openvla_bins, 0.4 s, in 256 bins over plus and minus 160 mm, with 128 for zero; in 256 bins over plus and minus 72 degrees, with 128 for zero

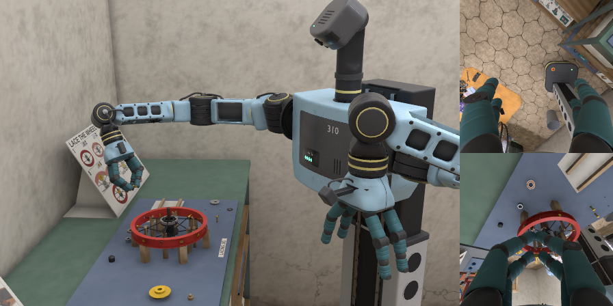R -288 95 1415, 38 93 -4, 79 -29 54, 0, tips 19 -8 131, 19 6 131, -19 11 131, -19 -11 131. L 215 157 789, 2 95 30, -51 -25 83, 112, tips 19 66 131, 19 -66 131, -19 -66 131, -19 66 131. Base. Camera 683, -2 -95 -30

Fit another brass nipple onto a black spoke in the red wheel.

124 134 140 126 108 130 0 128 128 128 128 128 128 128 128 128 128 128 128 128 128 128 128 128 128 255 128 128 128 128 128 128 128 128 128 128 128 128 128 128 128
